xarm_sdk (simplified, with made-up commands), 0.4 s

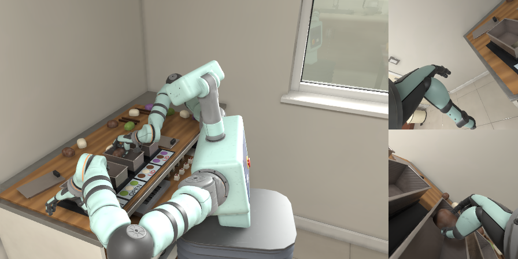R 506 -234 84, 42 -6 -90, 87 -26 42, 22, tips 12 14 104, 13 62 106, 5 37 56. L 463 268 183, 0 0 -100, -100 1 0, 81, tips 13 20 98, 17 -98 99, 3 -99 100. Base. Camera 2 943 849, 12 -87 -47, -99 -13 -1
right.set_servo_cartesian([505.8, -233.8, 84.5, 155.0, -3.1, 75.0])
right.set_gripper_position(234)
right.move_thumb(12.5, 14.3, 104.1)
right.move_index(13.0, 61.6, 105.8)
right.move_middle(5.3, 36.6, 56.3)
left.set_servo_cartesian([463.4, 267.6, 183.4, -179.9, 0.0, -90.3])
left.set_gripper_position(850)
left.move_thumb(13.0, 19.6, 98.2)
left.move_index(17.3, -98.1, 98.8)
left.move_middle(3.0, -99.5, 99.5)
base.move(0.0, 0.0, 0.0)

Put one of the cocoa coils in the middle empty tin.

right.set_servo_cartesian([515.2, -236.1, 53.5, 155.0, -3.1, 75.0])
right.set_gripper_position(78)
right.move_thumb(12.6, 18.8, 103.5)
right.move_index(13.2, 57.4, 104.8)
right.move_middle(5.3, 36.6, 56.8)
left.set_servo_cartesian([463.4, 267.7, 183.7, -179.9, 0.0, -90.3])
left.move_thumb(12.9, 20.5, 97.9)
left.move_index(17.4, -98.3, 98.2)
left.move_middle(3.0, -99.4, 99.6)
